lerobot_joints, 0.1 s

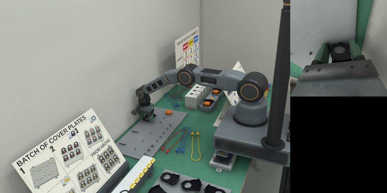R joints 3 80 42 0 57 87, 677 -37 25, 0 0 -100, 100 -1 0, 57. Torso joints 580. Base. Camera -116 1154 878, 49 -75 -44, -86 -50 -11
{"j1.pos": 3.5, "j2.pos": 80.0, "j3.pos": 42.5, "j4.pos": 0.0, "j5.pos": 57.4, "j6.pos": 87.1, "grip.pos": 61, "t1.pos": 579.5, "forward.pos": 0.0, "left.pos": 0.0, "turn_left.pos": 0.0}

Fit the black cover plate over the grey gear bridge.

{"j1.pos": 3.5, "j2.pos": 79.4, "j3.pos": 43.0, "j4.pos": 0.0, "j5.pos": 57.5, "j6.pos": 87.1, "grip.pos": 49, "t1.pos": 579.6, "forward.pos": 0.1, "left.pos": 0.0, "turn_left.pos": 0.0}
